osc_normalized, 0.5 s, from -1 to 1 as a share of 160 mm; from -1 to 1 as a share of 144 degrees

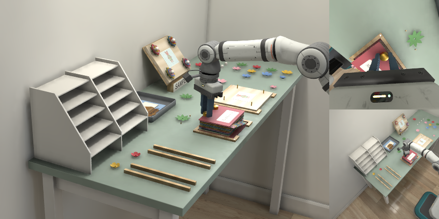R 727 -129 65, 0 0 -100, 83 -56 0, 24. Base. Camera 153 1552 823, 37 -84 -39, -91 -41 3

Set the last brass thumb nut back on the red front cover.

[0.000, 0.000, 0.000, 0.001, 0.000, -0.337, 1.00, 0.000, 0.000, 0.000]
